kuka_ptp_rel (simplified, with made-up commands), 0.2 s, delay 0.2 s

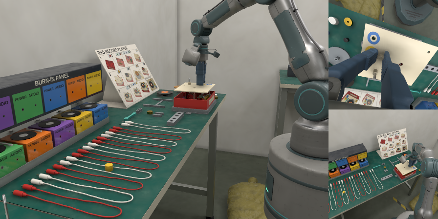R joints 39 26 90 2 65 -35, 472 -350 110, -1 4 -100, 8 100 4, 15. Torso joints 18. Base. Camera 272 995 382, 26 -92 -29, -96 -27 -1

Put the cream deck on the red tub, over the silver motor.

PTP_REL {A1 -0.01, A2 0.28, A3 0.46, A4 0.01, A5 -0.74, A6 -0.02}
GRIP(0.2)
